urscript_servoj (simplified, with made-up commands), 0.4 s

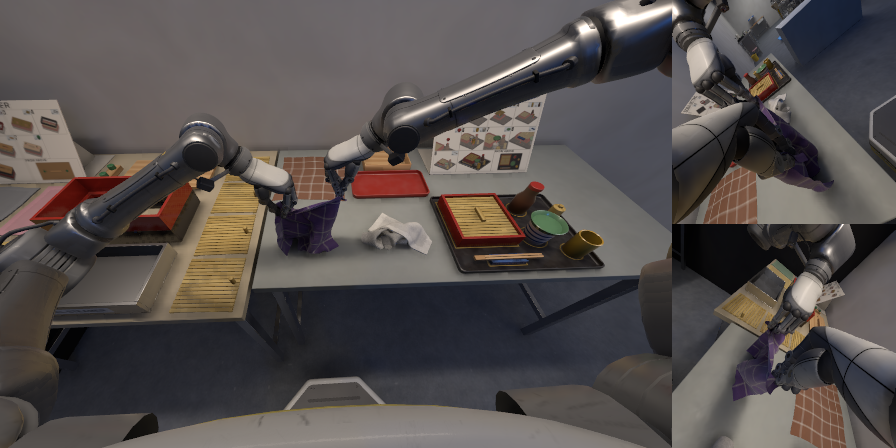R joints 108 55 -110 120 102 -21 -3, 575 -40 1051, 5 0 -100, 18 98 1, 0, tips 19 52 134, 28 57 136, 6 48 132, -11 51 131. L joints 47 49 -36 121 87 -78 -22, 549 117 1010, 3 0 -100, 0 100 0, 0, tips 17 -43 134, 25 -56 136, 7 -55 135, -11 -52 132. Torso joints 758. Base. Head -3 50. Camera 133 -3 1451, 64 -3 -77, -5 -100 0
right: servoj([1.8896, 0.9611, -1.9209, 2.0898, 1.7740, -0.3728, -0.0597])
right: rq_move(255)
right: set_thumb([0.019, 0.052, 0.134])
right: set_index([0.028, 0.057, 0.136])
right: set_middle([0.006, 0.048, 0.132])
right: set_ring([-0.011, 0.051, 0.131])
left: servoj([0.8208, 0.8609, -0.6272, 2.1154, 1.5268, -1.3541, -0.3758])
left: rq_move(255)
left: set_thumb([0.017, -0.043, 0.134])
left: set_index([0.025, -0.056, 0.136])
left: set_middle([0.007, -0.055, 0.135])
left: set_ring([-0.011, -0.052, 0.132])
set_torso([0.758])
set_base([0.000, 0.000, 0.0000])
set_head([-0.0513, 0.8730])

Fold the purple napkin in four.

right: servoj([1.7758, 0.9017, -1.8102, 1.8863, 1.9333, -0.4721, -0.2888])
right: set_thumb([0.022, 0.082, 0.119])
right: set_index([0.020, 0.035, 0.127])
right: set_middle([0.005, 0.045, 0.131])
left: servoj([0.8675, 0.7922, -0.6631, 1.9103, 1.5175, -1.3481, -0.5119])
left: set_thumb([0.018, -0.054, 0.130])
left: set_index([0.023, -0.047, 0.133])
left: set_middle([0.006, -0.052, 0.133])
set_base([0.000, 0.000, -0.0001])
set_head([-0.0497, 0.8729])
